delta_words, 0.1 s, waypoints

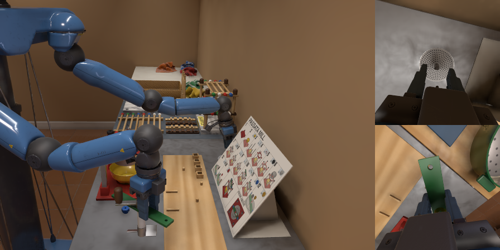R -87 538 677, 0 100 0, -59 0 -81, 31. L 222 619 1258, 20 98 3, 12 0 -99, 43. Base. Camera 683, 2 37 93, 100 -4 0

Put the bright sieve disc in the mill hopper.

R left 1 down 5 ccw 1 close 19 L left 1 down 6 tipaway 0
